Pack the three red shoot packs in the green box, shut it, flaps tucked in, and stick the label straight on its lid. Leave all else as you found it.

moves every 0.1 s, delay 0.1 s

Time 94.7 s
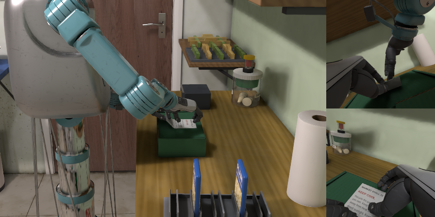C521 R525641604508586550599489503044t515518624i521576625m504576625e487586509 L507642609567566466427566484000t516459624i517448625m507455563e406607668

R499508501
R500505501 L501500500
hold
R499502500
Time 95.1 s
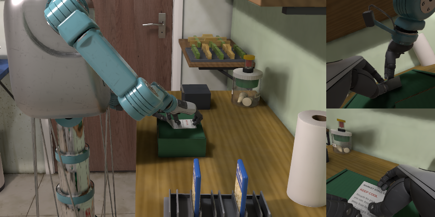C521 R526644605509586550599488503044t515517624i521576625m504576625e487587510 L507643609567566467427566485000t516459624i517448625m507455563e406607668

Rt500500501m500501501
Lt501494498i501506498
Lt500498499i500502499
Rt499499500 Lt500501500i500499500
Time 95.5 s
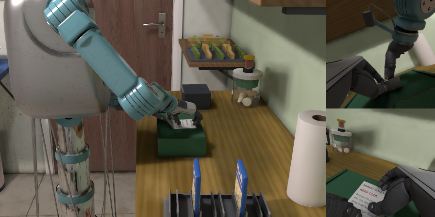C521 R526644605509586550599488503043t516518625i521576625m504576625e487587510 L508643609567566466427566484000t516459624i517448625m507455563e406607668

Rm500501501 Lt500502500i500499500
Li500498500
Lt501503500i500497500
Rt499498500 Lt500507500i499494500m500500502
